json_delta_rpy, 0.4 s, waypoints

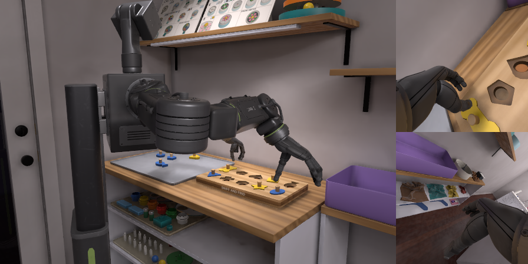R 401 -399 218, 0 1 -100, 85 -52 0, 81, tips 13 -10 103, 18 89 104, 3 90 105, -11 90 102, -24 88 86. L 570 272 89, 0 -1 -100, -97 -24 0, 29, tips 12 -19 104, 20 -60 105, 5 -60 105, -8 -34 55, -18 -33 50. Base. Camera -88 -1034 480, 33 93 -18, 94 -33 -1

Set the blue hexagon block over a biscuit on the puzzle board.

{"right": {"position": {"x": 0.0, "y": -0.1, "z": 0.0}}, "left": {"position": {"x": -56.5, "y": 156.4, "z": -0.1}, "rotation": {"roll": 0.1, "pitch": 0.3, "yaw": 26.3}, "grip": 0.36, "thumb": {"thumb_x": 0.1, "thumb_y": -0.1, "thumb_z": 0.0}, "index": {"index_x": 0.0, "index_y": 0.3, "index_z": 0.0}, "middle": {"middle_x": 0.0, "middle_y": 0.5, "middle_z": 0.0}, "ring": {"ring_x": 0.0, "ring_y": 0.5, "ring_z": 0.4}, "little": {"little_x": 0.6, "little_y": -0.1, "little_z": -0.6}}, "base": {"forward": 0.1, "left": -0.1, "turn_left": 0.0}}
